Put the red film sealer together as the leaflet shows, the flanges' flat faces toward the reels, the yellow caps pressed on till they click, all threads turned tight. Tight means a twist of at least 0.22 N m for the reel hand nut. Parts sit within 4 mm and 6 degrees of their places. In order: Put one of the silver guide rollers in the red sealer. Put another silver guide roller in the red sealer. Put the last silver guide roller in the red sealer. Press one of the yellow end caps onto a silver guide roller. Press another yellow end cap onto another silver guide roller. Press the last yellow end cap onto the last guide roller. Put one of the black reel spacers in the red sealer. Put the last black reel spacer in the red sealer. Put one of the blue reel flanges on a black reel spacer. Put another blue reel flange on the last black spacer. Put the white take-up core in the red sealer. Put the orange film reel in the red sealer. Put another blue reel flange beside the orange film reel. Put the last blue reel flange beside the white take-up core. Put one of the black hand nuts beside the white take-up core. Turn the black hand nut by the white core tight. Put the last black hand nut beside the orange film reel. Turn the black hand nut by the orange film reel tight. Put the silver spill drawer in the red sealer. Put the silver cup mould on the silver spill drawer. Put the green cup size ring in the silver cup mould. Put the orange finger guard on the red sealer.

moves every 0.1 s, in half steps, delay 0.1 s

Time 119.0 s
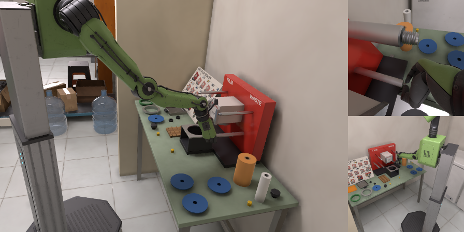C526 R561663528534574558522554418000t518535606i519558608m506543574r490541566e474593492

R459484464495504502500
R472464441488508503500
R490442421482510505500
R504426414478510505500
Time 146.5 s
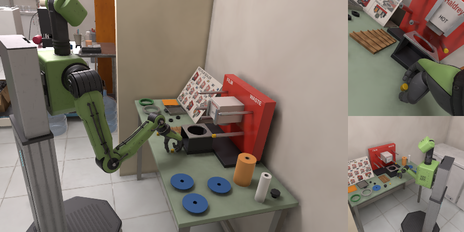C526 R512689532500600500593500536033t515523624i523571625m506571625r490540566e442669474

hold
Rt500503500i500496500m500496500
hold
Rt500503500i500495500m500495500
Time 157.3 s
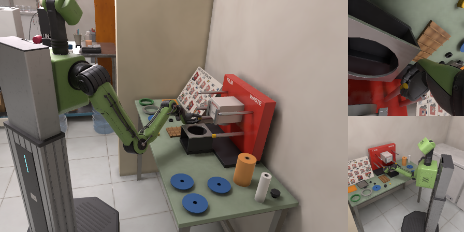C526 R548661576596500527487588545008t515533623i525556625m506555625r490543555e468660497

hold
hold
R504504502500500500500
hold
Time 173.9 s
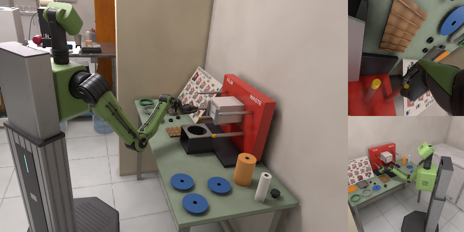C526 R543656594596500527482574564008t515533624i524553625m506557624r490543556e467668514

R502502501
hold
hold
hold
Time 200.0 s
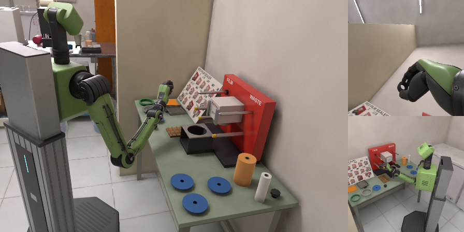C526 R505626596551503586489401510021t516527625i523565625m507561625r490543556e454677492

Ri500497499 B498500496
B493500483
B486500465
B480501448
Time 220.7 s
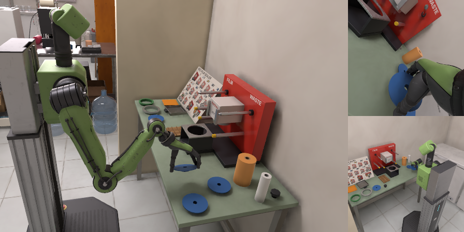C526 R524666469522591466593491536096t514489623i520602625m504602625r487598621e445672450

R506458501459458494500t500509502i500496501r500498501
R505454502459458493500
R506450505459460493500
R506446507459460493500
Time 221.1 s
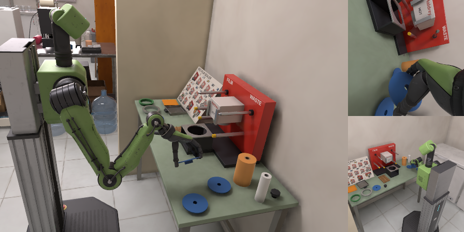C526 R526656469540576449577502564096t515489623i521602625m504602625r487598622e449671454

R506442511460462491500
R503444512467466491500
R501452512472474494500
R502472505484486497500
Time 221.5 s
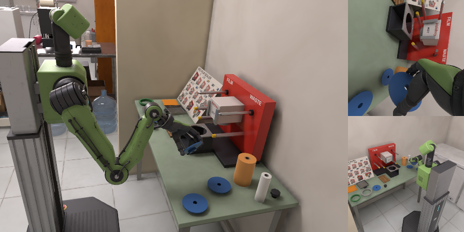C526 R528643471557559444559517579096t515489623i521602625m504602625r487598622e455668459

hold
hold
R498500499
B500500501
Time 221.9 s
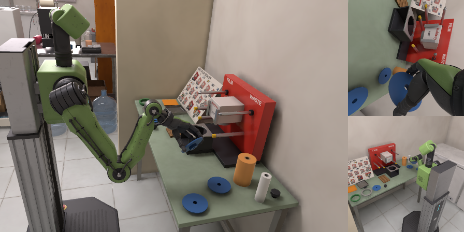C526 R528642471559558443558519579096t515489623i521602625m504602625r487598622e456668459

B500500508
B500500521
R501500503 B500500537
B500500550
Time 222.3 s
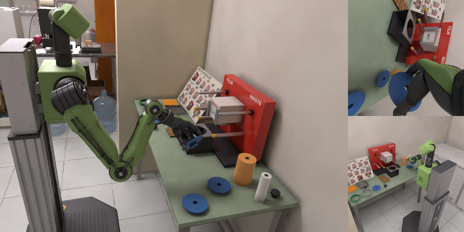C526 R529642480562558447553519583096t515489623i521602625m504602625r487598622e458668464

B500500560
R499498502 B500500567
B500500572
B500500572
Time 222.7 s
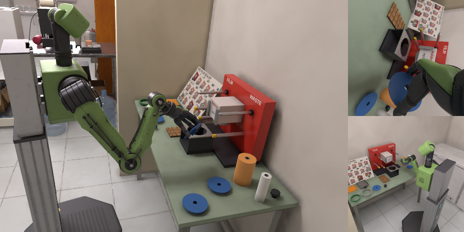C526 R531642510571558460536519591096t515489623i521602625m504602625r487598622e464668480

R499500502 B500500570
R499500502501498498500 B500500564
B500500555
R500500500500500500500 B501500543
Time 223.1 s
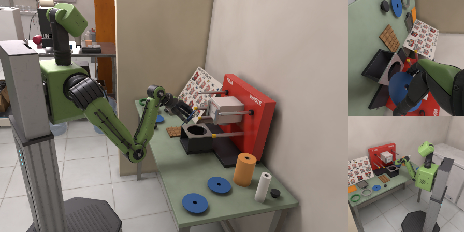C526 R526642539578558476517518597096t515489623i521602625m504602625r487598622e467668496

R501500498 B501500529
R501500498 B500500514
R499500497
hold
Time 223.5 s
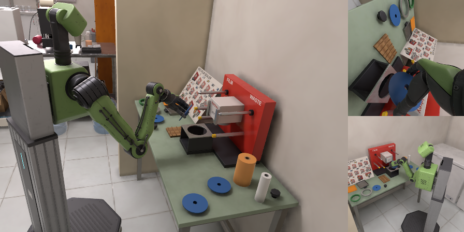C526 R524642547579558479512518598096t515489623i521602625m504602625r487598622e467668501

hold
hold
hold
hold
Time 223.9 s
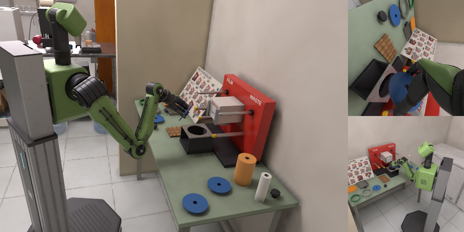C526 R524642546579558479512518598096t515489623i521602625m504602625r487598622e467668501

R503486508488488492500
R509472519474474484500
R515464531468466479500
R519462540465460475500
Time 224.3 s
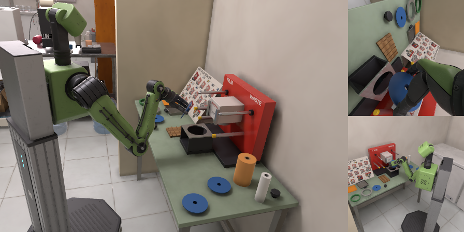C526 R527637550587547485499533594096t515489623i521602625m504602625r487598622e468665506

R523466550464458473500
R527470561466456469500
R528476574468456468500
R527480580470458469500
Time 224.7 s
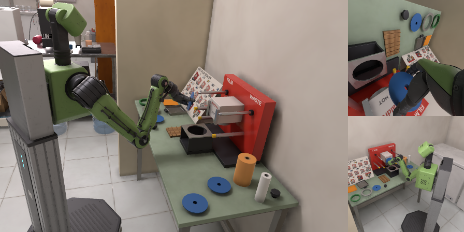C526 R533629564597525505481558579096t515489623i521602625m504602625r487598622e469661517

R523488576474462471500
R516496567480470476500
R509498548488480483500r501499500
R503498528493488490500
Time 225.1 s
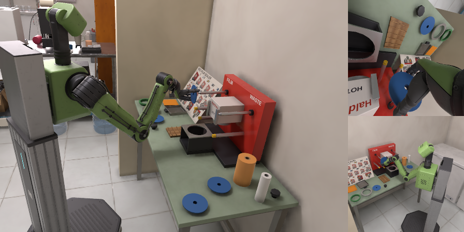C526 R537627579596510525476574563096t515489623i521602625m504602625r487598622e467658524

R499500513
R498500504501498498500
hold
hold
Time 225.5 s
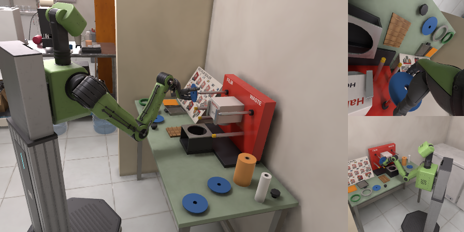C526 R537627581596508527476575562096t515489623i521602625m504602625r488598622e466658524

hold
hold
hold
hold
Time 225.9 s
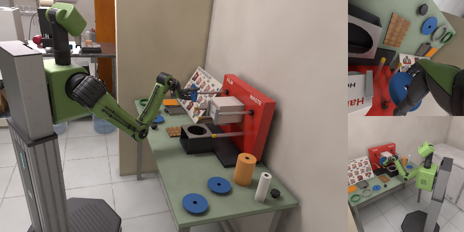C526 R537627581596508527476575562096t515489623i521602625m504602625r488598622e466658524

R504500502497500503500
R505500502493500506500
R510500502494500504500
R515498505496500500500
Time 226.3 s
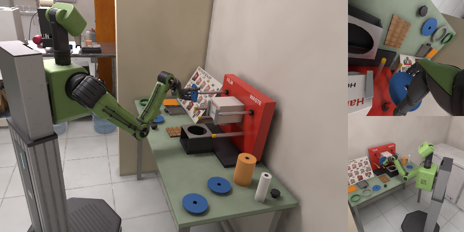C526 R538627581596512527474576560096t515489623i521602625m504602625r488598622e468656525

R517500506496500498500
R515498505496500498500
R515498505496500498500
R515498505
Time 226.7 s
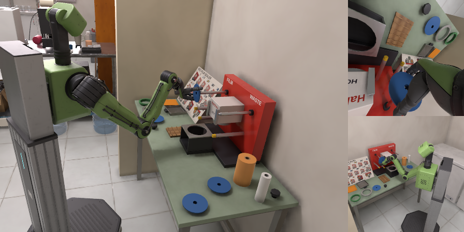C526 R542627582596511526475578557096t515489623i521602625m504602625r488598622e470654526

R509502504
R505500504
R501498503
R500496500
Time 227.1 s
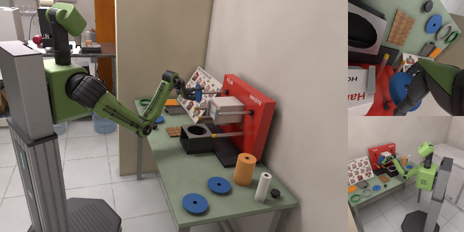C526 R544627583596511526475578557096t515489623i521602625m504602625r488598622e471654526

R501496498497500501500
R502498496
R502500496498500499500
R502502496
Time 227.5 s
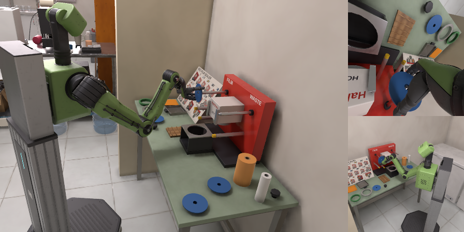C526 R544627582596512526475579556096t515489623i521603625m504603625r488598622e471653526

R501504498
R500504500t501508503
R499504502
R500502504
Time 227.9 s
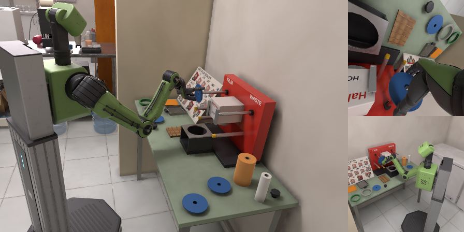C526 R544628582596512526475579556096t515488623i521602625m504602625r488598622e471654526

R511500505
R521498507497502501500
R526496510503508508500
R526496510510516516500
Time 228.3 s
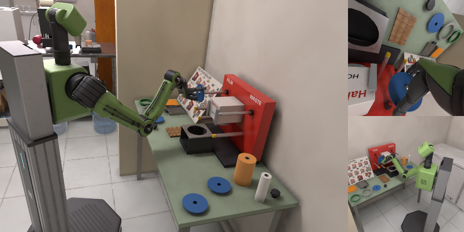C526 R548627584596514524475578557096t516488623i521602625m504602625r488598622e473651527

R527496512512520521500
R527496512511520525500
R529496513508522526500t499510503i500497501r500498500
R531496514506522525500
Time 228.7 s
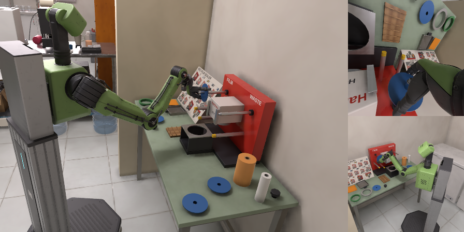C526 R554627586595529510472568567096t516488623i521602625m504602625r488598622e479642530

R533496515505520524500
R537496515502516521500
R544496515500510511500
R549498518497504503500
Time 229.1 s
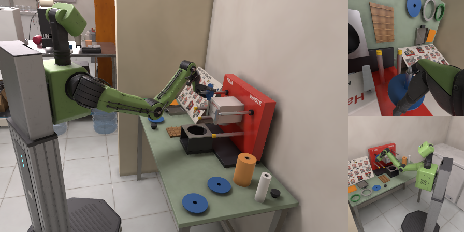C526 R563627588591542499471563572096t516489623i521602625m504603625r488598621e485629534

R549500518
R545498516496500498500t498508502m501494501r500497501
R542498514
R540498514
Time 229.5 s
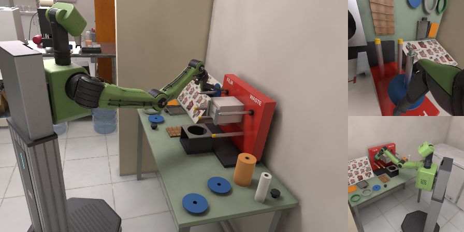C526 R573627591590543498471565571096t515489623i521602626m504603625r487598622e489618535

R534498513r500499500
R528498511
R525498509
R518500508
